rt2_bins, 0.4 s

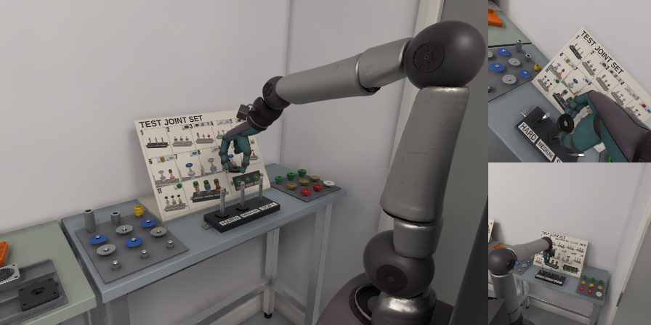R 503 -57 146, 0 0 -100, 100 5 0, 33, tips 15 23 124, 24 71 125, 6 71 125, -10 42 56, -22 42 51. Base. Camera -28 547 428, 61 -73 -32, -76 -64 3

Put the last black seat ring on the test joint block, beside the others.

0 122 70 127 128 128 123 206 128 128 128 128 128 128 128 128 128 128 128 128 128 128 128 128 128 128
